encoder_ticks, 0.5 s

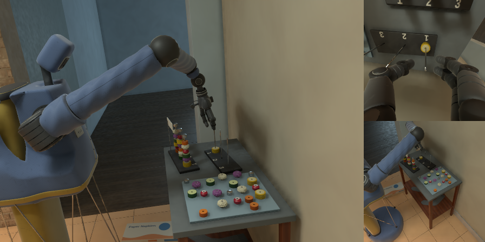R joints 118 0 -112 87 -67 17 79, 802 204 189, 21 2 -98, -16 99 -1, 48, tips 0 -36 176, 15 35 178, -15 34 178. Torso joints 612. Base. Camera 556 -1371 736, 5 95 -31, 99 -8 -9
3390,2042,772,3040,1284,2240,2948,48,0,-36,176,15,35,178,-15,34,178,612,0,0,2048

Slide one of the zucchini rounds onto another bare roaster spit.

3410,2146,773,3138,1269,2264,2933,48,0,-36,176,15,35,178,-15,34,177,614,0,0,2048
